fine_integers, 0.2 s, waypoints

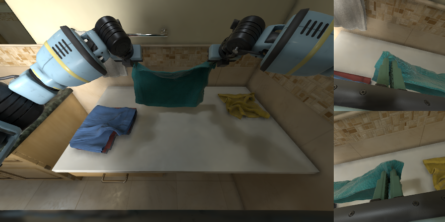R 713 -212 1118, 77 2 -64, 2 -100 -1, 6. L 714 154 1117, 77 2 -64, 2 -100 -1, 4. Base. Head 0 46. Camera 187 0 1330, 70 0 -72, 0 -100 0
71340,-21250,111789,-28330,-261,-13230,587,71400,15356,111741,-28340,-219,-13262,447,0,0,0,12,7977

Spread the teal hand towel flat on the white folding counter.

72410,-24818,111286,-28344,-176,-13245,731,72512,12274,111238,-28310,-239,-13287,0,7,-22,0,7,7977
